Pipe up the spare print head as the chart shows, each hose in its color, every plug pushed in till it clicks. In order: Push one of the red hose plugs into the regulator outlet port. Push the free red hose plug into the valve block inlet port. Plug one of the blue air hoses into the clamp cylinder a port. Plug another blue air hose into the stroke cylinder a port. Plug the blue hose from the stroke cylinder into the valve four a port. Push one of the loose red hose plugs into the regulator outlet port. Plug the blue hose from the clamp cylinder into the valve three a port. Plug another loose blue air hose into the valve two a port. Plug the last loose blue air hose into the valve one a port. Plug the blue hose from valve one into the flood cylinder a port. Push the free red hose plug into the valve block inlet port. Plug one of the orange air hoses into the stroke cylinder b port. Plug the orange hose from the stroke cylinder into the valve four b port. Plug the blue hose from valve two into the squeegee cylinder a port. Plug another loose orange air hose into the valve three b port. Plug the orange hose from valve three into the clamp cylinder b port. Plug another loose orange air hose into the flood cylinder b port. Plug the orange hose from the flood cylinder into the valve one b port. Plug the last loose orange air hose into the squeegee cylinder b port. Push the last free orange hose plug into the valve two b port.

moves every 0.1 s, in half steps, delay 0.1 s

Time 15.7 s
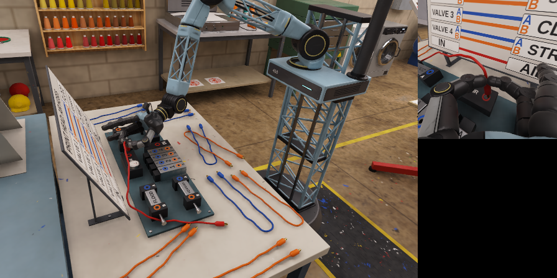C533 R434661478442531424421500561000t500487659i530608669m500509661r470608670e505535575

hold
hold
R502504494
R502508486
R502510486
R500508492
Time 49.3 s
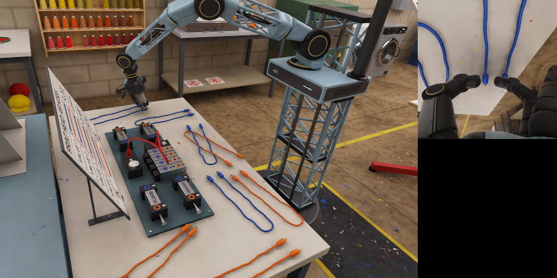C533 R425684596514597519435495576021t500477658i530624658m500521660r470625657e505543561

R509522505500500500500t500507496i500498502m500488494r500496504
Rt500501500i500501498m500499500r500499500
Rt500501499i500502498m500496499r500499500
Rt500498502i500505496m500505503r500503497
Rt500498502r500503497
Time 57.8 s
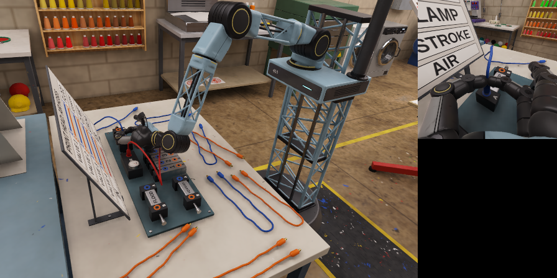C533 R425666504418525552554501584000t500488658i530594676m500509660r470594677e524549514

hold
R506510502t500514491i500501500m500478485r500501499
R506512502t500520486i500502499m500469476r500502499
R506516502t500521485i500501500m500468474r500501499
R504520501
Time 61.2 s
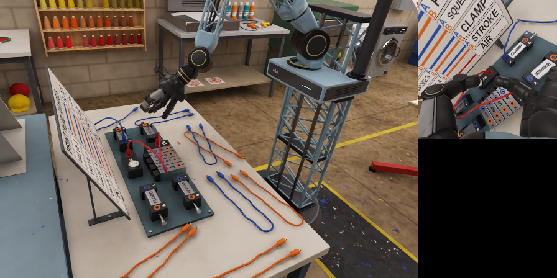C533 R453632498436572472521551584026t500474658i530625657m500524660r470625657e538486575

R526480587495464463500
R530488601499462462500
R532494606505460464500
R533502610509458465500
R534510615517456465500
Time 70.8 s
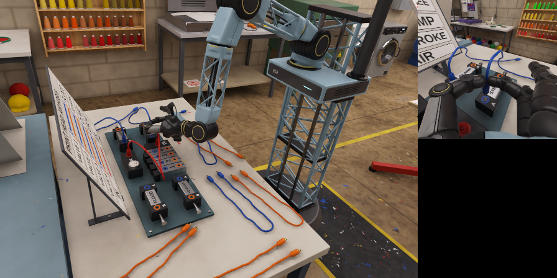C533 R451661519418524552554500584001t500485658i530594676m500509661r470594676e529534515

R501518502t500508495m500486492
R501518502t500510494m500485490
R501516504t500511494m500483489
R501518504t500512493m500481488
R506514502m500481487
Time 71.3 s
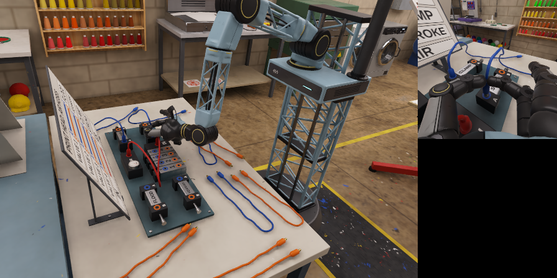C533 R451665519418525552554501584000t500486658i530594676m500509661r470594676e528536514

R511512499t500512493
R511516499
R508518500
R506518502
hold
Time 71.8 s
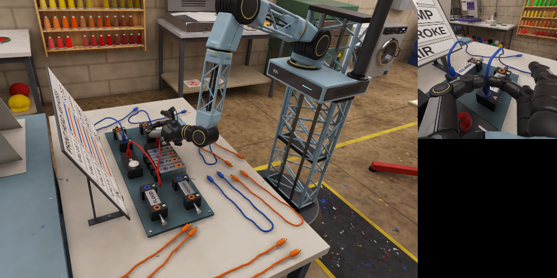C533 R452665518418525552554502584000t500486658i530594676m500509661r470594676e529537513

hold
R504508501
R501498502
R501490502
R501482502
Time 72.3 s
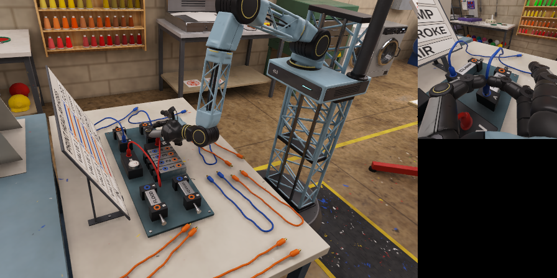C533 R452664518418525552554501584000t500486658i530594676m500509660r470594676e529535514

R501484502
R499488502
Rt500509495i500499500m500485491r500499501
Rt500506497m500490495
hold
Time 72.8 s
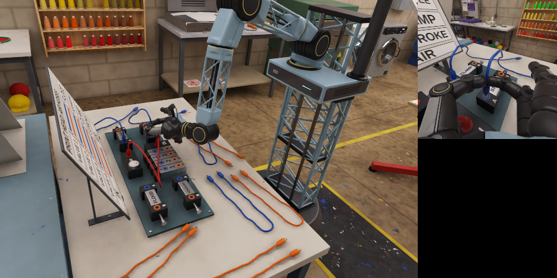C533 R451661518418524552554500584000t500486658i530593676m500509661r470594677e530534514

Rm500490494
Ri500501500
R501502502
R498506506
R496508507
R498510508t500507496m500488493r500501499
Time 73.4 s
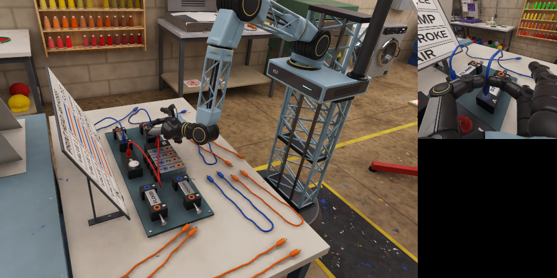C533 R451662519418524552554500584000t500486658i530594676m500509661r470594677e529534514

R498512506t500508496m500486492
R501514504t500509495m500485491
R501516504t500510494m500483489
R501518504t500512493m500481488
R503516503t500513492m500480486
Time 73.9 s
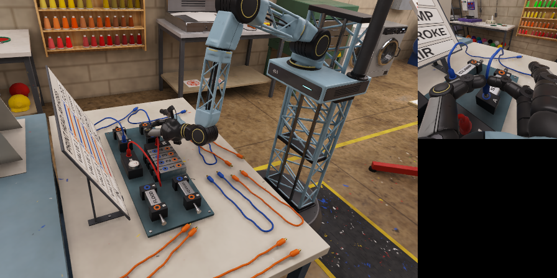C533 R451664519418525552554501584000t500486658i530594676m500509661r470594676e529536514

R511514499
R513514500
R510518501m500480487
R506518502
hold
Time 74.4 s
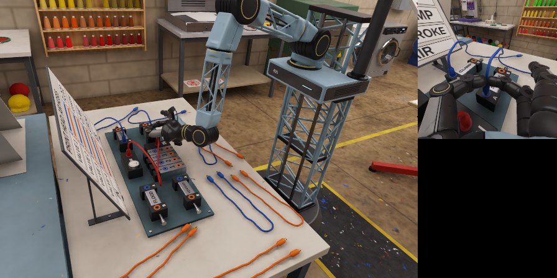C533 R451665518418525552554502584000t500486658i530594676m500509661r470594676e529537514

hold
R504508501
R503500503
R501494502
R501492504
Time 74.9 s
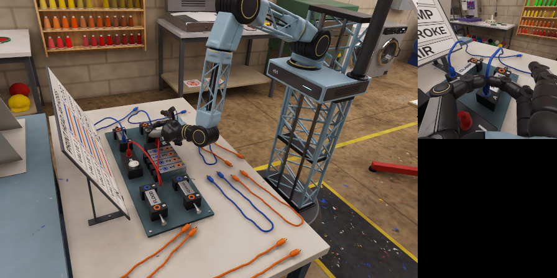C533 R452664518418525552554501584000t500486658i530594676m500509661r470594676e529535514

hold
hold
hold
R499500504
R496500507
hold
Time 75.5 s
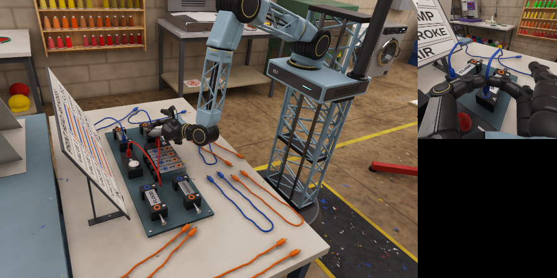C533 R451663519418525552554500584000t500486658i530594676m500509661r470594676e529535514

R498502506
R499508504
R499514504
R501518502
R503518503
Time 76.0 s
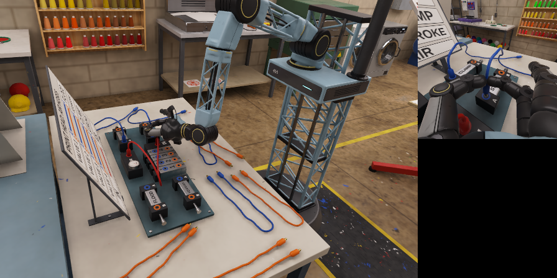C533 R451664519418525552554501584000t500486658i530594676m500509661r470594676e529536514

R506516502
R511512499
R513510498
R514510496
R511514499
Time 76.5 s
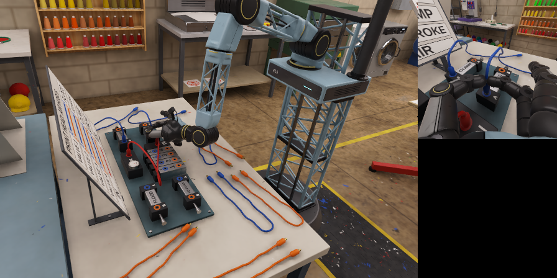C533 R452665518418525552554501584000t500486658i530594676m500508661r470594676e529537513

R508516500
hold
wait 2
R506514502
R506518502t500518488i500502499m500472479r500502499
R506522502t500522485i500501499m500468474r500501500
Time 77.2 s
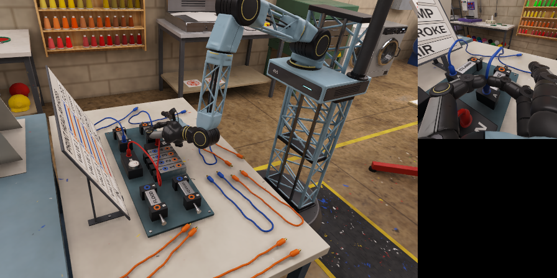C533 R452666518418525552554501584000t500486658i530594676m500508661r470594676e529538513

R506526502i500501500m500467473
R503528503t500522484
R503532503i500499500r500499500
R503532503
R503530505
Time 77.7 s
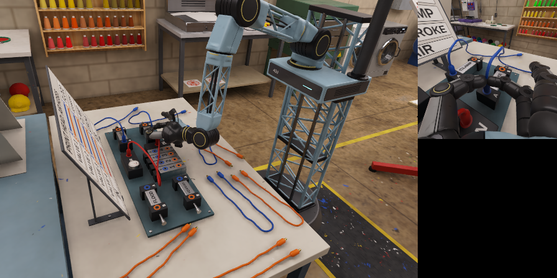C533 R452666518418524552554502584000t500487658i530595676m500508661r470595676e528539513

R503530505
R501526504
hold
hold
hold
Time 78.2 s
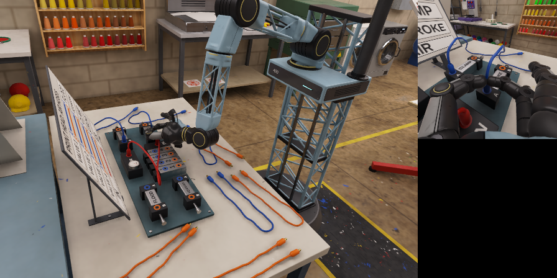C533 R452667518418526552554502584000t500487658i530594676m500508661r470595676e528539513

R503512503504500501500t500521485i500501500m500468474r500501500
R504504501502500501500t500512491i500510496m500481484r500510495
R502502501t500497498i500519490m500503496r500520489
R506502500t500487501i500523486m500516499r500522486
R522492488t500485502i500519487m500518500r500519487
R542476477t500486501i500514489m500515501r500513490
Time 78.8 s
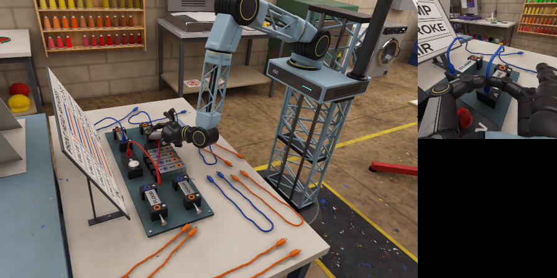C533 R452667518419526552554502584010t500481658i530614665m500515659r470614665e529537513

R553462470502498501500t500490500m500506501
R556452467499498496500t500494499m500501500
R558444467496494480500t500501499m500498500e501430546
R556440469492490464500t500503500e494406580
R552434480493488454500t500504500e503390593
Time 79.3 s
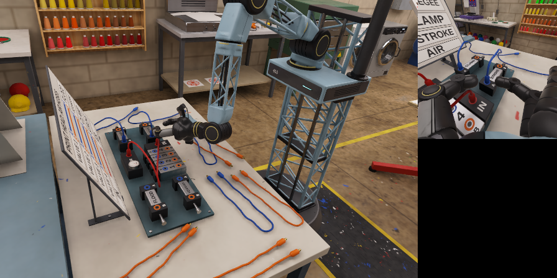C533 R466656509419534548551499586030t500471657i530625657m500524660r470624657e533520519

R550430494498486451500
R549428504502486451500
R534442540505484449500
R515464580506480445500
R501482607508476446500
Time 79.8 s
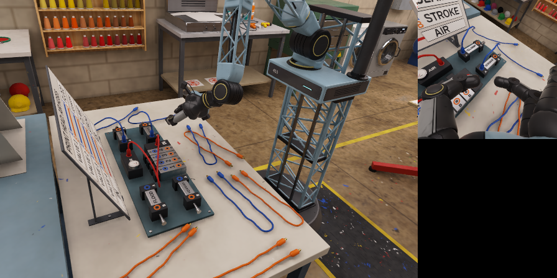C533 R477641511434564539535480591026t500474657i530625657m500524660r470624657e541493544

R496492608508476448500
R496496601508476452500
R496502595508476454500
R496508595505474457500
R499514594502474459500e473508596
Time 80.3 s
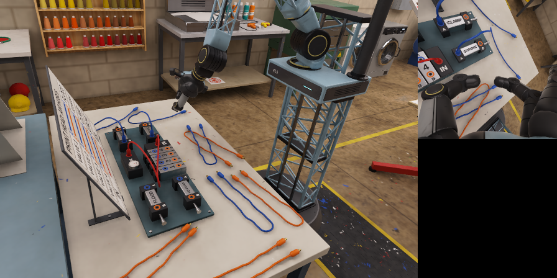C533 R477640536458585533503465594026t500474657i530625657m500524660r470624657e543483569

R499520594502474459500
R498530596502472459500
R497540599500470460500
R496552601497468461500
R497560606495466463500
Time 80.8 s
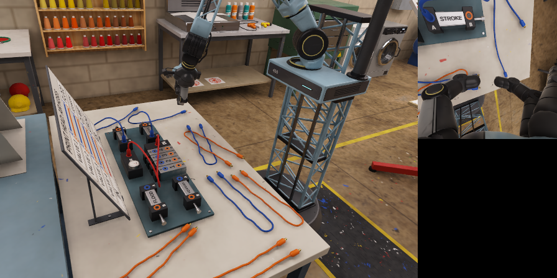C533 R476646559482595526468469590026t500474657i530625657m500523660r470624657e537487595

R498568610494466465500
R499572613492468466500
R499576613490472472500
R498582610491476476500
R500580588494482486500
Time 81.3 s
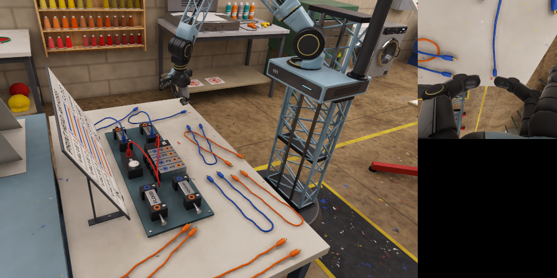C533 R476664586503598517439488578026t500474657i530625657m500524660r470624657e528505625

R501574551496490493500
R502552520499496498500
R503526505
hold
R502500499
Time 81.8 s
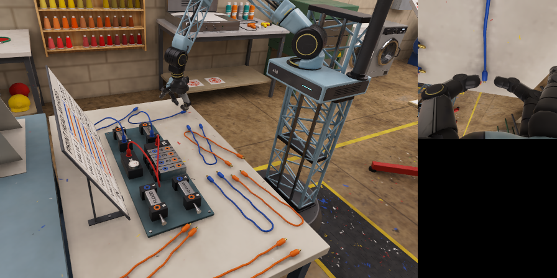C533 R476677596508599515433495574026t500474657i530625657m500524660r470624657e524514631

hold
hold
hold
R504528501t500502500m500497500
R506552500498502499500t500503500m500495500
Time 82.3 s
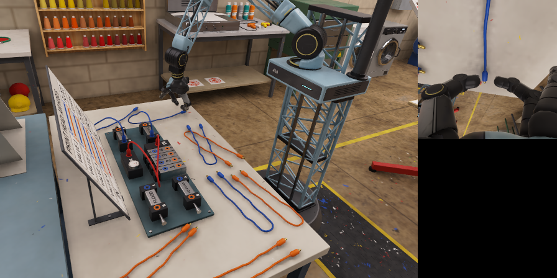C533 R476677596508599515433494574026t500474657i530625657m500523660r470624657e523515630

R508560502t500504500
R506542506t500504500
R505522504t500501499i500499501m500497499r500499500
Rt500505498i500494505m500491496r500495504
Rt500501501i500501500m500500501r500501499
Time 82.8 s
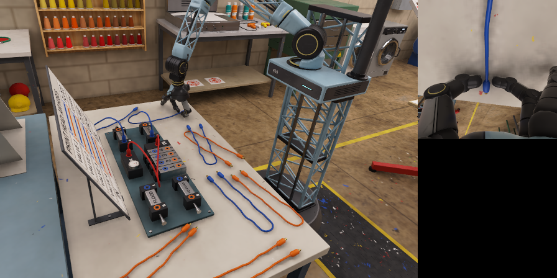C533 R477687596509599514434495575016t500478657i530624657m500518659r470623658e520521630

Rt500501500i500499500m500497499r500501500
Rt500499501i500503497m500505502r500503498
Rt500501501m500498501
Rt500504501i500502499m500497501
hold
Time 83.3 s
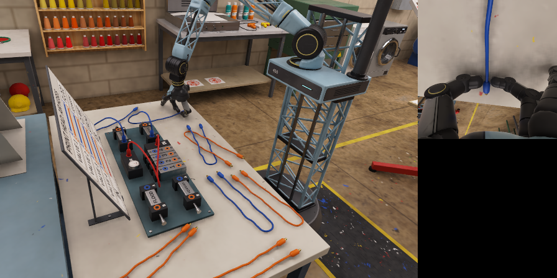C533 R477687596508599514434495575012t500480657i530624657m500516660r470625657e520521630

Rt500505501m500495500
Rm500495500
Rt500504500m500499500
Rt500503498i500498501m500494496r500499501
R501504502t500508496i500495504m500486492r500495504
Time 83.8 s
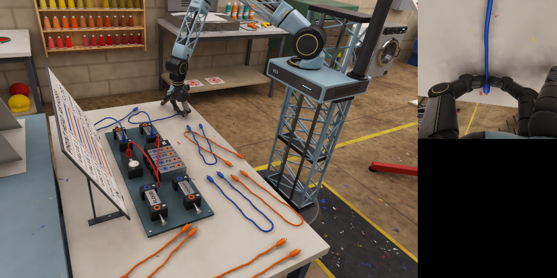C533 R477687596508599514434495575004t500485658i530625657m500512661r470625657e520521630

Rt500511493i500493506m500481488r500491507
Rt500509495i500492506m500484490r500492507
R502492501i500492506m500486492r500492506
R502476501t500505498i500492506m500491496r500492506
R502462501i500492505m500490495r500492506
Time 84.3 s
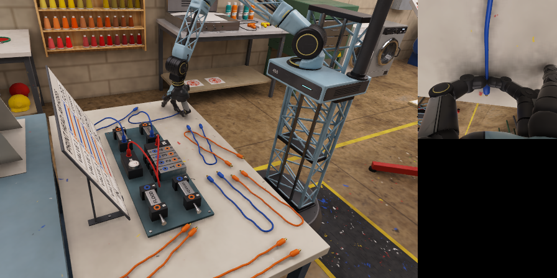C533 R477686596508599514434495575000t500486657i530615665m500509659r470614666e521520630

R502456501t500504498i500492505m500492496r500492505
R502466501t500505498i500492505r500493504
R504484501501500498500i500492505r500497502
Ri500492505r500496502
Ri500492504r500496502
